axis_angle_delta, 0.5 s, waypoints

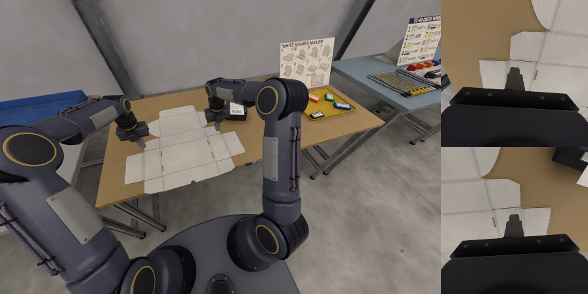R 566 -177 57, 0 -1 -100, 0 -100 1, 0. L 566 190 57, 0 0 -100, 0 -100 0, 0. Base. Head -18 52. Camera 45 -23 597, 58 -19 -79, -31 -95 0

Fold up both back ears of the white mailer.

right position: 3.6 -3.9 0.0; rotation: -0.99 -0.16 -0.04 1.1; gripper: 0.1
left position: 3.7 3.5 0.1; rotation: 0.96 -0.26 -0.07 1.2; gripper: 0.0
base: 0.0 0.0 0.0
